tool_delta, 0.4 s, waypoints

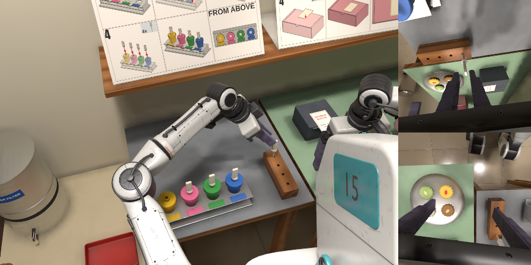R 355 762 543, 0 100 0, -100 0 -9, 128. L 176 784 656, 57 81 14, -25 0 97, 22. Base. Camera 932, -3 75 66, 100 5 0

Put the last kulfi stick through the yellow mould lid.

R500500500 L502501532499499499500 B500500500
